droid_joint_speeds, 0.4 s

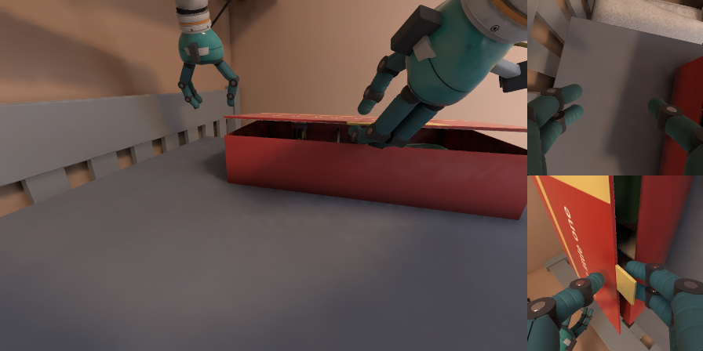R joints 93 66 -70 138 -149 73 101, 513 -78 922, 74 30 -61, -65 10 -75, 21, tips 0 -20 146, 12 18 147, -12 19 146. L joints 107 51 -69 63 -105 73 -53, 741 209 926, 43 0 -90, -1 -100 0, 65, tips 0 42 146, 12 -40 147, -12 -40 147. Torso joints 401. Base. Head 8 22. Camera 190 13 965, 92 13 -37, 14 -99 0

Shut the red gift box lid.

[-0.05, -0.01, -0.02, 0.00, -0.07, 0.00, 0.01, 0.84, 0.000, 0.000, 0.000, 0.000, 0.000, 0.000, 0.000, 0.000, 0.000, 0.00, 0.00, 0.00, 0.00, 0.00, 0.00, 0.00, 0.48, 0.000, 0.000, 0.000, 0.000, 0.000, 0.000, 0.000, 0.000, 0.000, 0.000, 0.000, 0.000, 0.000, 0.00, 0.00]
